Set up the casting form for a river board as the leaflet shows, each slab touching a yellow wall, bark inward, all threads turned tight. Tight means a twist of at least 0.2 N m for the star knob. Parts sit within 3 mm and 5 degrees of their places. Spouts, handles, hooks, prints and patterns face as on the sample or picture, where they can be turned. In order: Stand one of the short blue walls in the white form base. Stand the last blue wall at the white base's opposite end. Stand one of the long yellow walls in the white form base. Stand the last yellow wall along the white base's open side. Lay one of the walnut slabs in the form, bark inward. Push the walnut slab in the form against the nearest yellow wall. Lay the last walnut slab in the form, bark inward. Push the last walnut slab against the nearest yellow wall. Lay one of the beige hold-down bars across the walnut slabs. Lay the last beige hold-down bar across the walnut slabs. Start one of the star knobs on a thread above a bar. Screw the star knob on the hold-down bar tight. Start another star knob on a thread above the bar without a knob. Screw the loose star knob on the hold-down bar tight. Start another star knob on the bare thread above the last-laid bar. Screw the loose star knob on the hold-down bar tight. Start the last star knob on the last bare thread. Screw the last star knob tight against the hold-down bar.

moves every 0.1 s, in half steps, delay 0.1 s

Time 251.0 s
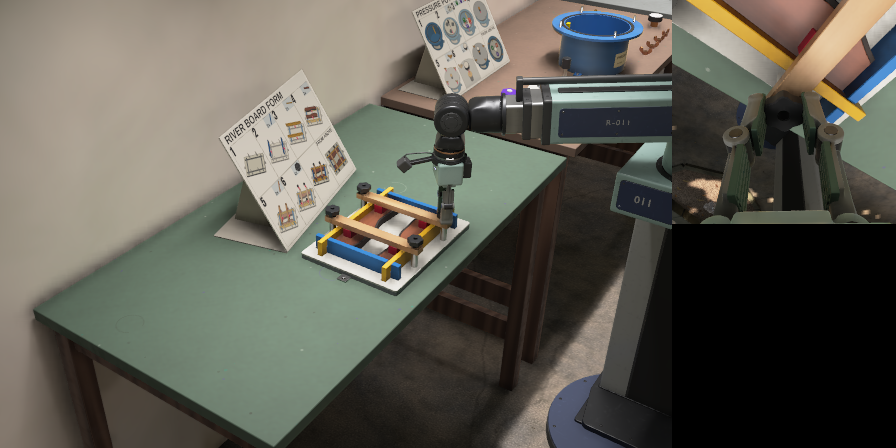C532 R557729620500600500495500600028e582670616

hold
hold
R500500500500494500500
R500500500500462500500
R500500500500424500500
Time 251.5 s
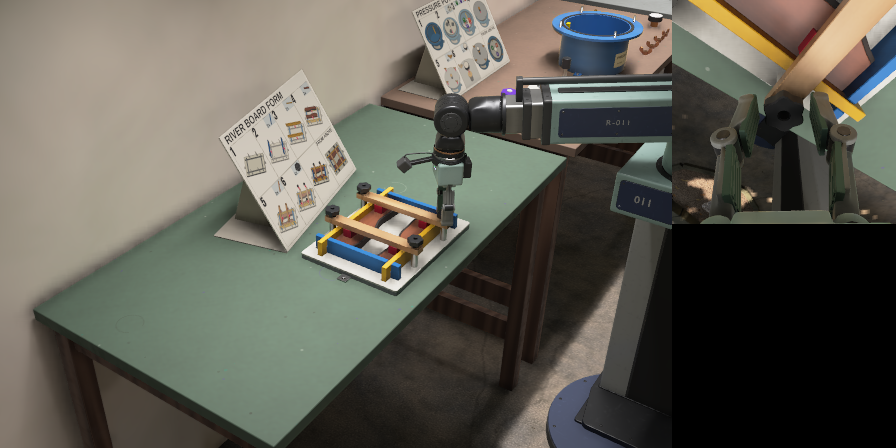C532 R557729620500600500493500600042e582670616

R500500500500396500500
R500500500500384500500
R500500500500380500500
R500500500500386500500
R500500500500418500500
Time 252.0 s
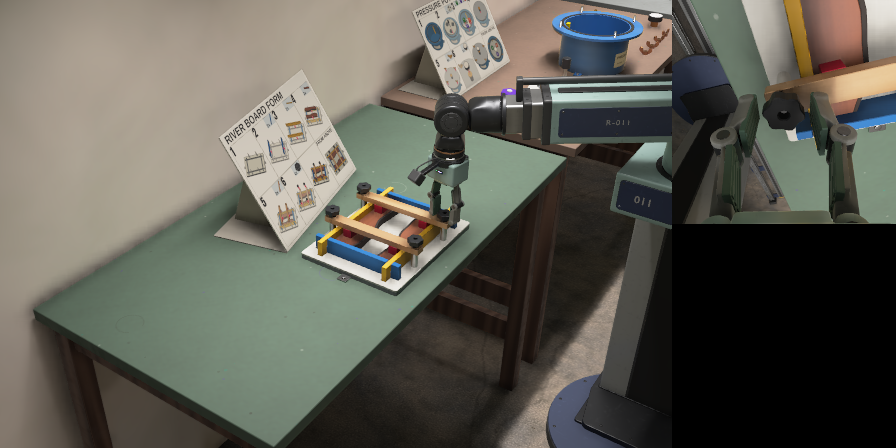C532 R557729620500600500427500569042e582670616

R500500500500454500500
hold
R500500500500496500460
R500500500500500500460
R500500500500500500460
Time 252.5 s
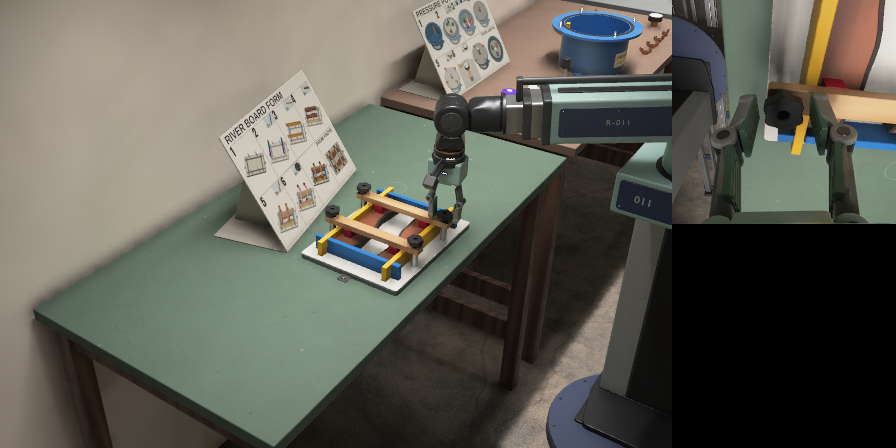C532 R557729620500600500411500546042e582670616

R500500500500500500461
hold
hold
R500500500500506500500
R500500500500534500500
R500500500500566500500
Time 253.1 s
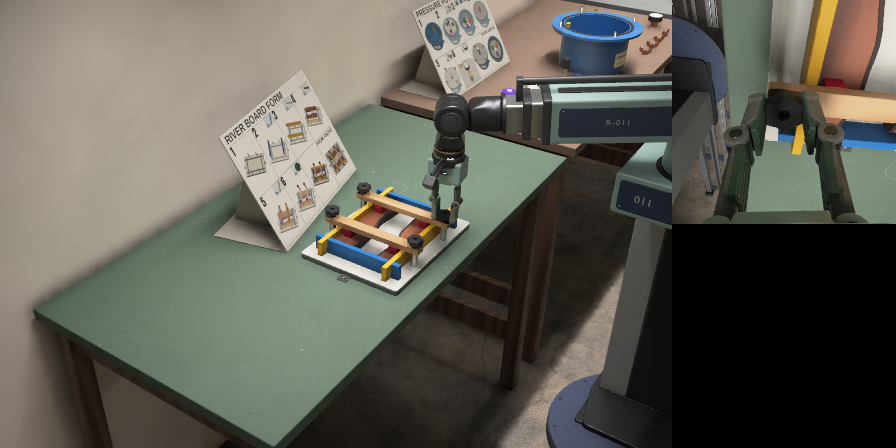C532 R557729620500600500412500547028e582670616

R500500500500590500500
R500500500500596500500
R500500500500572500500
R500500500500542500500
hold
